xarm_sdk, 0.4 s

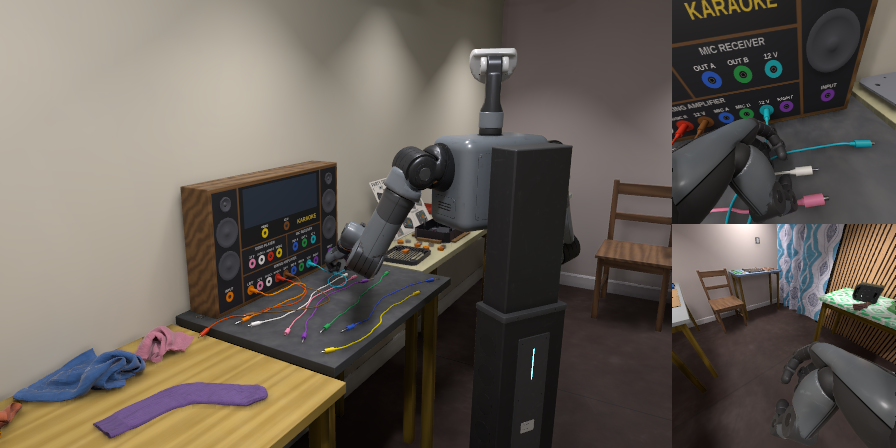R 421 -409 207, 53 -11 -84, -40 -91 -13, 10, tips 18 27 108, 26 65 109, 6 44 75, -13 40 67. L 606 197 40, 23 -39 -89, -73 -67 11, 10, tips 17 -27 108, 26 -65 109, 6 -44 75, -13 -40 67. Base. Camera -1133 986 702, 89 -39 -25, -41 -91 -1
right.set_servo_cartesian([420.7, -408.6, 207.1, -171.0, -31.6, -28.6])
right.set_gripper_position(92)
right.move_thumb(17.8, 27.4, 107.9)
right.move_index(25.6, 65.0, 108.9)
right.move_middle(5.6, 43.6, 74.9)
right.move_ring(-13.1, 40.5, 67.1)
left.set_servo_cartesian([606.2, 196.6, 40.1, 173.0, -26.0, -44.4])
left.set_gripper_position(92)
left.move_thumb(17.3, -27.5, 107.7)
left.move_index(25.6, -64.7, 109.0)
left.move_middle(5.6, -44.0, 75.2)
left.move_ring(-13.1, -40.2, 66.9)
base.move(0.0, 0.0, 0.0)

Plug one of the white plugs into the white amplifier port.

right.set_servo_cartesian([420.4, -408.8, 207.3, -171.0, -31.6, -28.6])
right.set_gripper_position(91)
right.move_thumb(17.7, 27.6, 107.8)
right.move_index(25.9, 65.6, 109.0)
right.move_middle(5.6, 43.6, 74.8)
right.move_ring(-13.1, 40.5, 67.0)
left.set_servo_cartesian([613.7, 191.6, 28.6, 173.0, -26.0, -44.9])
left.set_gripper_position(95)
left.move_thumb(17.3, -27.0, 107.8)
left.move_index(25.7, -64.6, 109.0)
left.move_middle(5.6, -44.0, 75.1)
left.move_ring(-13.1, -40.2, 67.2)
